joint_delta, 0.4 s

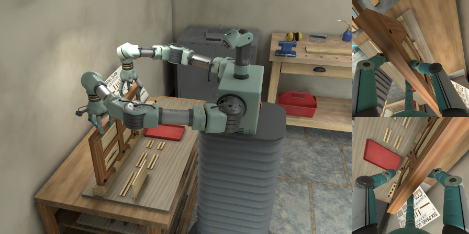R joints 95 18 -79 62 134 -129 91, 617 -130 1146, 0 0 -100, 100 1 0, 72, tips 0 -44 147, 38 21 147, -38 22 147. L joints 96 25 -82 59 -136 127 -10, 630 210 1146, 0 0 -100, 100 0 0, 52, tips 0 8 145, 38 -27 147, -38 -27 147. Torso joints 464. Base. Camera -71 1362 2012, 24 -81 -53, -96 -27 -3

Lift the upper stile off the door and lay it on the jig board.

R500500500500500500499494t500508502i499499500m500500500 L500500500500500500501486t500487493i499506500m501507500 B500500500
